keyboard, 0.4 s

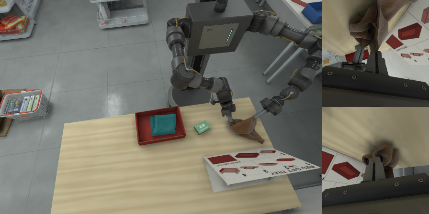R 432 928 377, 40 78 -48, 46 29 84, 3. L 560 866 371, -72 55 -43, 13 -49 -86, 3. Base. Camera 995, -2 89 45, 100 2 0

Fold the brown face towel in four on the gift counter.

R> a1 r32 w7 i1 q10 j1 L> d21 r20 w17 i5 e1 j3
